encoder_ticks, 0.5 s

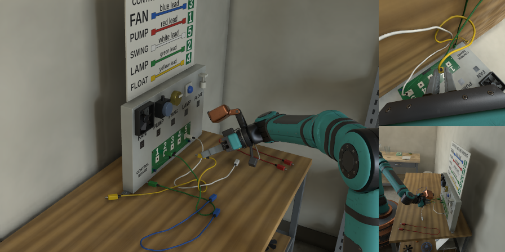R joints 36 8 106 67 70 -77, 733 -244 83, 64 60 -47, -42 79 44, 12. Base. Camera -67 721 778, 61 -67 -43, -72 -69 4
2453,2139,3252,2812,2839,1176,12,0,0,2048

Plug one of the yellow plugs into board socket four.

2447,2251,3131,2846,2805,1322,0,0,0,2048
